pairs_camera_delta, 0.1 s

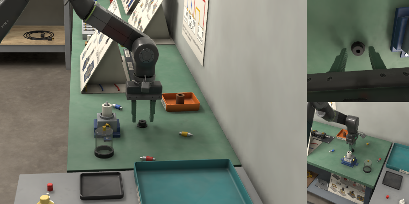R -34 51 1650, -4 91 41, -99 2 -15, 46. Base. Camera 752, 4 -91 -41

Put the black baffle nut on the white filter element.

position x=-1 y=+9 z=+5 rotation rx=+0.3 ry=-6.9 rz=-3.0 | base forward=+0 left=+0 turn_left=+0.0
